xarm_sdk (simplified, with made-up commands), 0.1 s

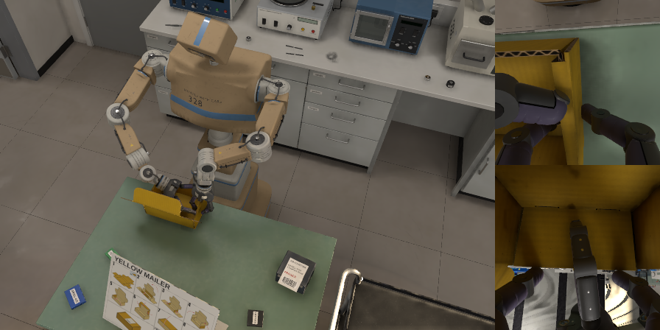R 466 82 947, 0 89 -45, -100 0 0, 75, tips 0 -46 146, 0 46 146. L 469 93 892, 17 -9 -98, 3 100 -9, 4, tips 0 10 144, 0 -11 143. Base. Camera 1348 585 2506, -58 -19 -79, -32 95 1
right.set_servo_cartesian([466.3, 81.7, 947.1, -179.9, 63.4, -90.2])
right.set_gripper_position(508)
right.move_thumb(0.0, -45.8, 145.8)
right.move_index(0.0, 46.2, 146.0)
left.set_servo_cartesian([469.3, 92.8, 892.4, -174.8, 10.1, 179.5])
left.set_gripper_position(26)
left.move_thumb(0.0, 9.9, 143.7)
left.move_index(0.0, -10.6, 143.5)
base.move(0.0, 0.0, 0.0)

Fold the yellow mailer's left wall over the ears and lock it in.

right.set_servo_cartesian([465.2, 80.0, 932.9, -180.6, 61.9, -90.9])
right.set_gripper_position(528)
right.move_thumb(0.0, -48.7, 146.1)
right.move_index(0.0, 45.5, 146.9)
left.set_servo_cartesian([468.7, 91.7, 887.6, -178.9, 9.8, 178.8])
left.set_gripper_position(0)
left.move_thumb(0.0, 1.4, 140.1)
left.move_index(0.0, -1.6, 140.0)
